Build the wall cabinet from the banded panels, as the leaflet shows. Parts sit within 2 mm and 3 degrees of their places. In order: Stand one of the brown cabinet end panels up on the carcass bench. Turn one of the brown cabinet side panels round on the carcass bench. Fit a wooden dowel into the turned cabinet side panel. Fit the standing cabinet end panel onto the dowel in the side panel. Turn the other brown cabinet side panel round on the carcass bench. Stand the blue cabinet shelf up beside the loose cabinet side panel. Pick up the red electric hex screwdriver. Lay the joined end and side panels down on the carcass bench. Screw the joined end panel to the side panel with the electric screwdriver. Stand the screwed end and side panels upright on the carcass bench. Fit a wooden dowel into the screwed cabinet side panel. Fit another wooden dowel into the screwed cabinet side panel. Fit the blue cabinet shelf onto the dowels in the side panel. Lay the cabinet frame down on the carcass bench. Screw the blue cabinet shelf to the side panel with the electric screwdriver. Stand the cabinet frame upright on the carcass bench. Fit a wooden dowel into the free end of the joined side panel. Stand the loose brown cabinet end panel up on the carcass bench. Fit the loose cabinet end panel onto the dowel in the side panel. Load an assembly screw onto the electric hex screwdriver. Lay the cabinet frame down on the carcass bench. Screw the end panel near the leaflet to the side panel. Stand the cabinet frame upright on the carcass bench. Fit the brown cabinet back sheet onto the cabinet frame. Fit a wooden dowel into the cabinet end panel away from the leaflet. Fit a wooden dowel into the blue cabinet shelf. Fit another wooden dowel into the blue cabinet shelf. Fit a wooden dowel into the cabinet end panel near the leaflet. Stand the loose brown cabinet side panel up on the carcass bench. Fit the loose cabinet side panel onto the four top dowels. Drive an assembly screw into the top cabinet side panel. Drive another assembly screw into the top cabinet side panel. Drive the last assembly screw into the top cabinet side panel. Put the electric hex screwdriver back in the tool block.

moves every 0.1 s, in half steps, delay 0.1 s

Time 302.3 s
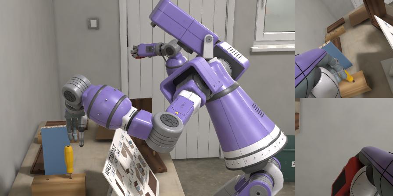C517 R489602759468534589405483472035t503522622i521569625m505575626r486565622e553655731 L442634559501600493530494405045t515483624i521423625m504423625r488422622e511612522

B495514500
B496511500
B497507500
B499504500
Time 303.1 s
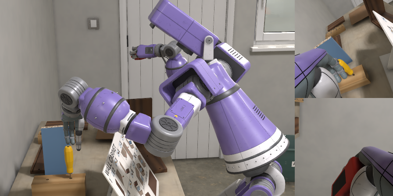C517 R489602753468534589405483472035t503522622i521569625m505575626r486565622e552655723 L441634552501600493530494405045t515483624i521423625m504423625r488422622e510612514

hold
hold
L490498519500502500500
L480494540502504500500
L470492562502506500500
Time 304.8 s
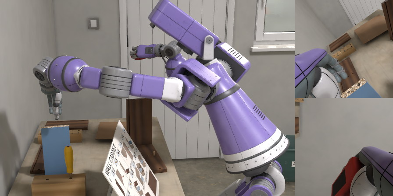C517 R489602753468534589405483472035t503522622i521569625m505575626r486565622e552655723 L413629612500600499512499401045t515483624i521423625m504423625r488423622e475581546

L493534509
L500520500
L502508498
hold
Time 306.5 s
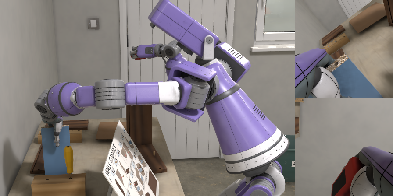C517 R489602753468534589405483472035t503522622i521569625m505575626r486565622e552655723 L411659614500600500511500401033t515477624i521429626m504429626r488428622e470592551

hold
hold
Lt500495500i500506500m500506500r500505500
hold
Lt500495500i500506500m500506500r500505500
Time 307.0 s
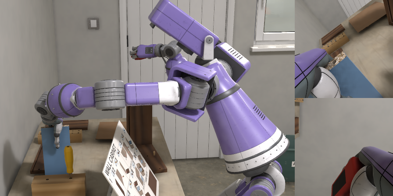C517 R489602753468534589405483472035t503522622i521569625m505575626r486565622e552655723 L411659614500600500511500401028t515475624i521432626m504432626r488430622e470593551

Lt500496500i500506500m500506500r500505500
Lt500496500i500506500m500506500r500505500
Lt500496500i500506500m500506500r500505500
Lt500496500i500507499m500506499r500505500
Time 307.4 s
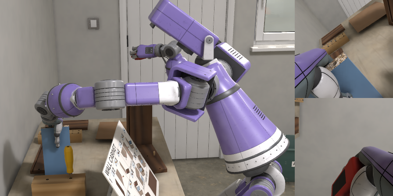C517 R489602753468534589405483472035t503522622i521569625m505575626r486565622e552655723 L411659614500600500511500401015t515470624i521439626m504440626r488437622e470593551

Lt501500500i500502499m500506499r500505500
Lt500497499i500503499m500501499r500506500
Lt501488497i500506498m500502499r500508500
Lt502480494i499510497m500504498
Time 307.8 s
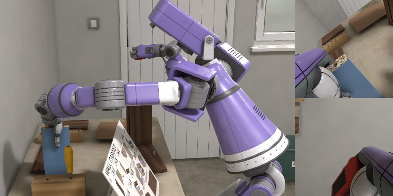C517 R489602753468534589405483472035t503522622i521569625m505575626r486565622e552655723 L411659614500600500511500401013t515470625i521441626m504443626r488443622e470592551

Lt502477492i499513495m500506497r500503499
Lr500505498
Lt502477492i499514495m500506497
hold
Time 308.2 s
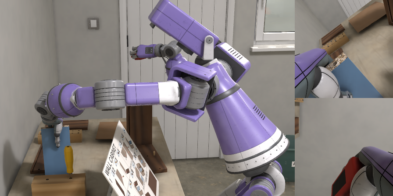C517 R489602753468534589405483472035t503522622i521569625m505575626r486565622e552655723 L411659614500600500511500401011t516468624i521442626m504443625r487446622e470593551

Lt501477492
hold
L502490500
L502470500
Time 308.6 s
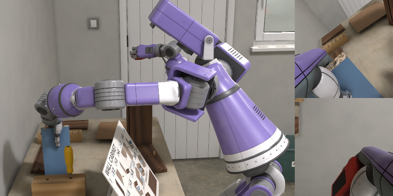C517 R489602753468534589405483472035t503522622i521569625m505575626r486565622e552655723 L411659614500600500511500401011t515468625i520442626m503444625r487447622e470593551

L500446500
L502424502
L523424512500500504500
L558442529497500508500
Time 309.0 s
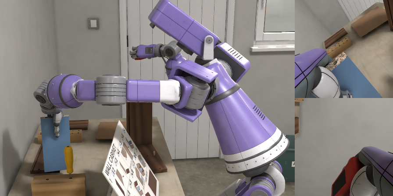C517 R489602753468534589405483472035t503522622i521569625m505575626r486565622e552655723 L412647615499600500511500401011t516468625i520442626m503444625r487447622e471588550

L583464540497500510500t500478492m501505498r501504498
L594476545499502512500
L596484547499502514500
L590486546499500512500
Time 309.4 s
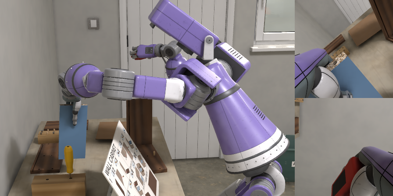C517 R489602753468534589405483472035t503522622i521569625m505575626r486565622e552655723 L430639624490600498510499401011t515468625i520442626m504444625r487447622e477581543

L579488539499500510500
L556492527499500506500
L533496515500500504500
L514498505t499478492
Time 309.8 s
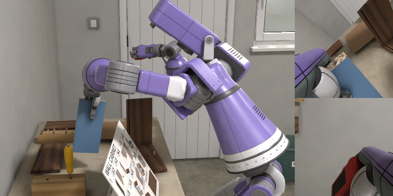C517 R489602753468534589405483472035t503522622i521569625m505575626r486565622e552655723 L444638631483599497511499401011t516468625i520442626m504444625r487447622e480576541

hold
hold
B497498500
B487493501
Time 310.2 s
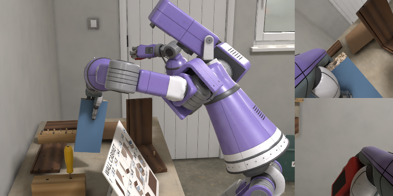C517 R489602753468534589405483472035t503522622i521569625m505575626r486565622e552655723 L445637632483598497511499401011t515468624i520442626m504444625r487447622e481575541

B473486502
B462480502
Lt498478492 B454475502
B451474502
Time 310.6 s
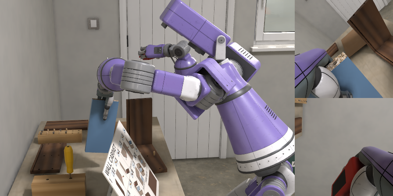C517 R502602753468534588406483472035t503522622i521569625m505575626r486565622e563655724 L459638631483599497511499401011t515468624i520442626m504444625r487447622e492575541

B453475503
B461479503
B471485502
B485492500
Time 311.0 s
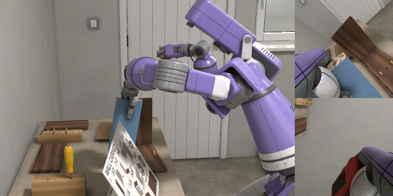C517 R524602753467534588406483471035t503522622i521569625m505575626r486565622e586655725 L482637632483598497512499401011t515468624i520442626m504443625r487446622e516575542

hold
hold
hold
hold
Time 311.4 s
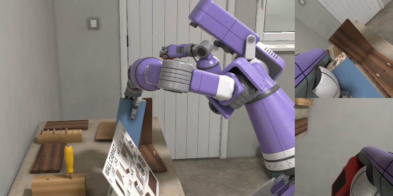C517 R525602754467534588406483471035t503522622i521569625m505575626r486565622e590655725 L483638632483599497512499401011t515468624i520442626m504443625r487446622e521575542

hold
hold
hold
L511496515500500498500
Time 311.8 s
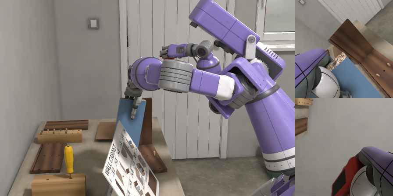C517 R526602754467534588406483471035t503522622i521569625m505575626r486565622e590655725 L484637632483598497512499401011t515468624i520442626m504443625r487446622e520575542

L523494534501500494500
L532492556501500490500t497478492m500505498
L539490570503500488500
L546488579503498486500
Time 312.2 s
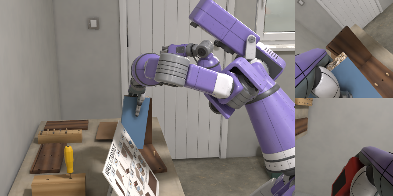C517 R526602753467534588406483471035t503522622i521569625m505575626r486565622e590655725 L489636641488599498512499401011t514468624i520442626m504443626r487446622e518572547

L546492579503498486500
L539510566503500488500
L531528551503500490500
L517534526
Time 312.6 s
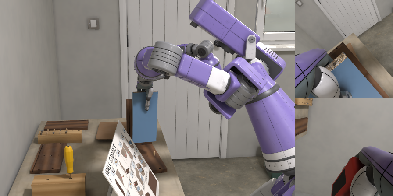C517 R526602754467534588406483471035t503522622i521569625m505575626r486565622e590655725 L499637657498600500512500401011t514468624i520442626m503443626r487446622e513566562

L505530507e487520509
L502518500e490520499
L500506498e496510498
hold
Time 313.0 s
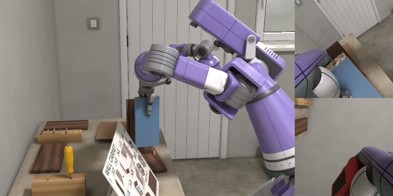C517 R526602753467534588406483471035t503522622i521569625m505575626r486565622e590655725 L500643659499600500513501401011t514468624i520442626m503443626r487446622e511568566

hold
L500510500500502498500
L500524500498506498500
L498530500498506498500
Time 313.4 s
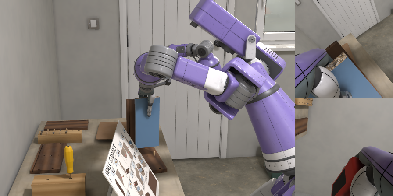C517 R526602754467534588406483471035t503522622i521569625m505575626r486565622e590655725 L500645659500600500511500401011t514468624i520442626m503443626r487446622e510569566

L500526502500504500500
L500520500500504500500
L502516500
L500508500m501505498r501506497
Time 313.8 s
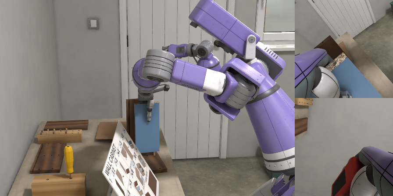C517 R526602754467534588406483471035t503522622i521569625m505575626r486565622e590655725 L500651660501600500508499400011t514468624i520442626m503443626r487446622e508573568

hold
hold
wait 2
L500506500
L500514500e496510502
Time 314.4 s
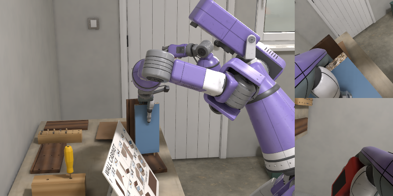C517 R526602754467534588406483471035t503522622i521569625m505575626r486565622e590655725 L500651660501600500508500400011t514468624i520442626m504443626r487446622e508573568

L500518498e494518499
L500524496e494518499
L500528498e492522501
L500532498t503477492m500506497r501503499e492522503
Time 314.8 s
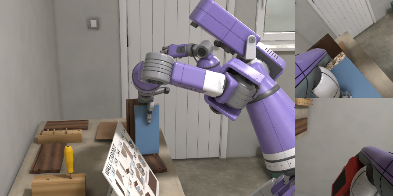C517 R526602753467534588406483471035t503522622i521569625m505575626r486565622e590655725 L500653660500600500508500400010t514469624i520442626m504444625r487447621e507575568

L500538496e491524505
L500538496e493516505
Le496510504
L500524496
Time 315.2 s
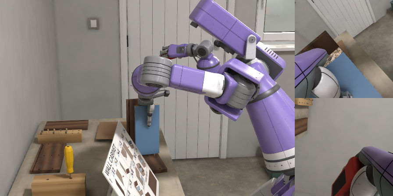C517 R526602753467534588406483471035t503522622i521569625m505575626r486565622e590655725 L500656660500600500508500400010t515469625i520443625m504445624r488447621e506578568

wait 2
L500526496
L500530496
L500532496
L500534496
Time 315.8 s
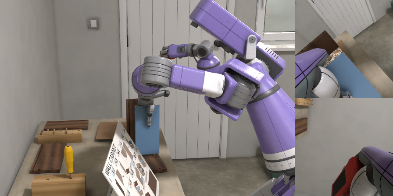C517 R526602753467534588406483471035t503522622i521569625m505575626r486565622e590655725 L500656660500600501508501400010t515469625i520443625m504445624r488447621e506578568

hold
L501534494
hold
L501534494
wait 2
L495538493
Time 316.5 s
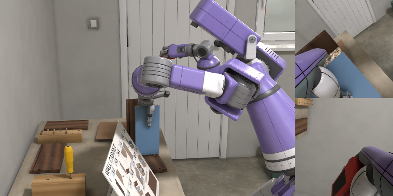C517 R526602753467534588406483471035t503522622i521569625m505575626r486565622e590655725 L500656660500600501508501400010t515470625i520444625m504446624r488448621e506578568

L491542493
L489540491
L489540491
L497540494
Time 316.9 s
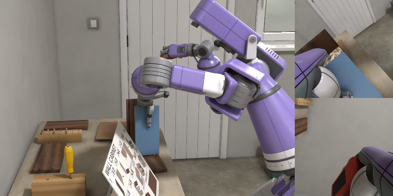C517 R527602753467534588406483471035t503522622i521569625m505575626r486565622e590655725 L500657660500600501508500400010t516470625i520444625m504446624r488448621e506579568

L507538495e494522503
L512538497e492528499
L516538498e494522503
L507538495e494522499
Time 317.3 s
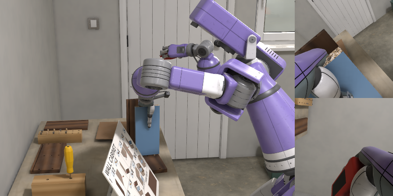C517 R526602753467534588406483471035t503522622i521569625m505575626r486565622e590655725 L500657660500600500508500400010t516470625i520444625m504446624r488448621e505580568

L497538492e494524499
L487538491e496516504
L485536490e496518500
L493536491
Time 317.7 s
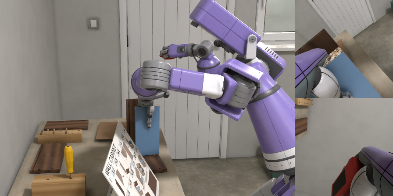C517 R526602753467534588406483471035t503522622i521569625m505575626r486565622e590655725 L500657660501600500508500400010t516471625i520445625m504446624r488448621e505581568

L505536494
L512536497
L516536498
L507536495
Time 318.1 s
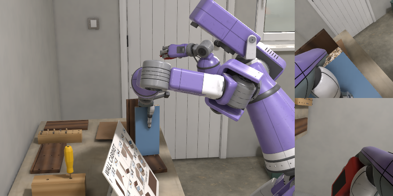C517 R526602753467534588406483471035t503522622i521569625m505575626r486565622e590655725 L500657660500600500508500400010t515471625i520445625m504446624r488448621e505581568

L495536491
L489536491
L485536490
L493536491
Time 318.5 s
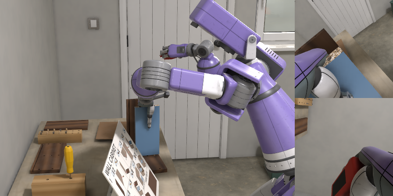C517 R526602753467534588406483471035t503522622i521569625m505575626r486565622e590655725 L500657660501600500508500400010t516471625i520445625m504446624r488448621e505581568

L505536494
L512536497
L516536498
L507536495
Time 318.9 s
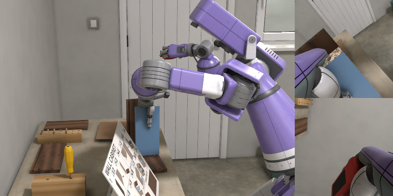C517 R526602753467534588406483471035t503522622i521569625m505575626r486565622e590655725 L500658660500600500508500400010t515471625i520445625m504446624r488448621e505581568

L497536492
L489536491
L485536490
L493536491
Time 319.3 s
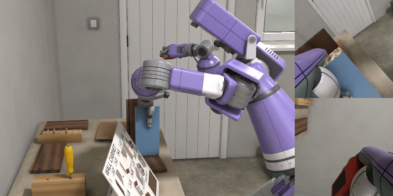C517 R526602753467534588406483471035t503522622i521569625m505575626r486565622e590655725 L500658660501600500508500400010t516471625i520445625m504446624r488448621e505581568

L505536494
L512536497
L516534498
L511534495
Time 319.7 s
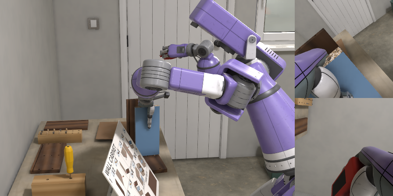C517 R526602753467534588406483471035t503522622i521569625m505575626r486565622e590655725 L500658660500600500508500400010t515471625i520445625m504446624r488448621e505581568

L501536494
L497536494
L499534492
hold
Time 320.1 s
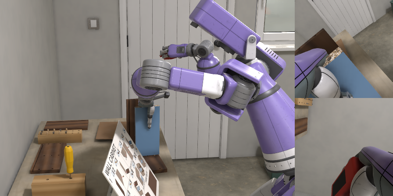C517 R526602753467534588406483471035t503522622i521569625m505575626r486565622e590655725 L500658660501600500508500400010t515471625i520445625m504446624r488448621e505581568

L499536494
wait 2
L495538493
L491542491
L487542491
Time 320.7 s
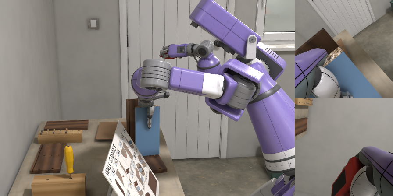C517 R526602753467534588406483471035t503522622i521569625m505575626r486565622e590655725 L500658660501600500508500400010t516471625i520445625m504446624r488448621e505581568

L487542491
L495542491
L505542494
L513542495
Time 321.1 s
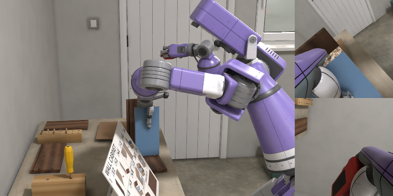C517 R527602753467534588406483471035t503522622i521569625m505575626r486565622e590655725 L500658660500600500508500400010t517471625i520445625m504446624r488448621e505581568

L517542496
L509542495
L497542492
L487542489
